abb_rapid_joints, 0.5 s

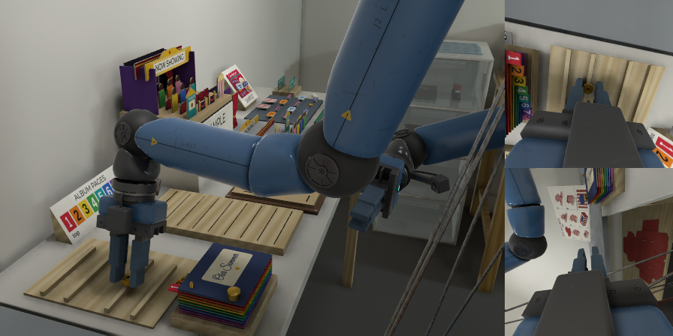R joints -28 -29 100 88 -62 -22, 202 71 109, -3 98 -18, 10 -17 -98, 13. L joints 4 10 80 -19 -95 101, 479 314 30, -9 32 -94, 97 26 0, 25. Torso joints 760. Base. Camera -43 731 509, 51 -75 -42, -82 -57 0
T_ROB_R: MoveAbsJ [-27.5,-28.9,99.7,88.4,-62.4,-21.7], vmax, fine, tool0;
T_ROB_R: g_MoveTo 13.0;
T_ROB_L: MoveAbsJ [3.6,10.4,80.2,-19.0,-94.6,100.5], vmax, fine, tool0;
T_ROB_L: g_MoveTo 24.6;
Set_torso [759.8];
Set_base [0.0,0.0,0.0];

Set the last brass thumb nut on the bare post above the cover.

T_ROB_L: MoveAbsJ [-5.6,15.3,66.1,-36.4,-96.1,111.5], vmax, fine, tool0;
Set_base [0.1,0.0,0.0];
